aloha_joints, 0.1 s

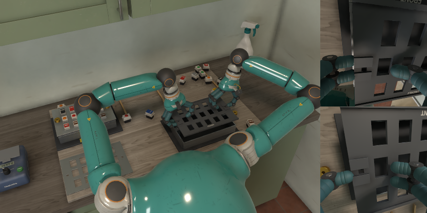R joints 102 114 -51 119 -48 94 130, 359 -323 1013, -7 28 -96, 4 96 28, 50, tips 0 -37 131, 12 31 130, -12 31 130. L joints 138 33 -71 98 -65 80 7, 360 -133 1009, -8 -24 -97, 1 -97 24, 47, tips 0 32 130, 12 -32 130, -12 -32 130. Torso joints 367. Base. Camera -437 275 1880, 70 -28 -66, -39 -92 -3
[2.405, 0.580, -1.242, 1.711, -1.129, 1.402, 0.129, 0.37, 0.000, 0.032, 0.130, 0.012, -0.032, 0.130, -0.012, -0.032, 0.130, 1.776, 1.986, -0.896, 2.071, -0.837, 1.646, 2.271, 0.40, 0.000, -0.037, 0.131, 0.012, 0.031, 0.130, -0.012, 0.031, 0.130, 0.367, 0.000, 0.000, 0.000]

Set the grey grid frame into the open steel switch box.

[2.409, 0.563, -1.240, 1.695, -1.132, 1.390, 0.129, 0.25, 0.000, 0.032, 0.129, 0.012, -0.016, 0.126, -0.012, -0.014, 0.125, 1.779, 1.973, -0.891, 2.082, -0.829, 1.633, 2.286, 0.28, 0.000, -0.017, 0.126, 0.012, 0.031, 0.131, -0.012, 0.031, 0.131, 0.367, 0.000, 0.000, 0.000]
